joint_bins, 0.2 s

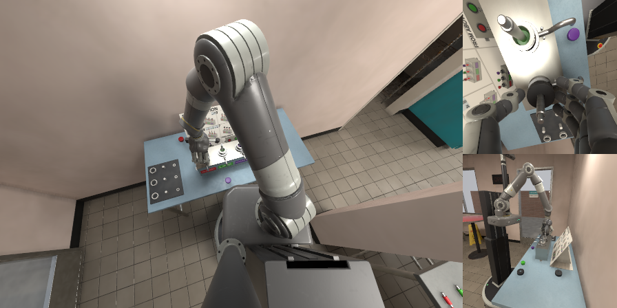R joints -37 34 6 120 -15 31 -136, 401 311 169, 0 0 -100, -100 5 0, 56, tips 0 -41 176, 30 39 178, 0 39 178, -30 38 178. Torso joints 884. Base. Head 0 63. Camera 3 156 944, 45 0 -89, -1 -100 0

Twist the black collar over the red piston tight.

132 129 132 128 123 128 115 81 128 131 128 128 125 128 128 125 128 128 125 128 128 128 128 128 128 128
